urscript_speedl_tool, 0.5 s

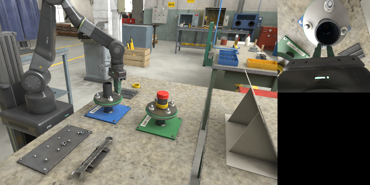R -105 399 932, 0 100 0, -57 0 82, 18. Base. Camera 523, 1 40 92, 100 -3 0

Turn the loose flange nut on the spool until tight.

speedl(in_tool([0.000, 0.000, 0.000, 0.00, 0.00, 0.09]), a=5)
rq_move(187)
set_base([0.000, 0.000, 0.000])
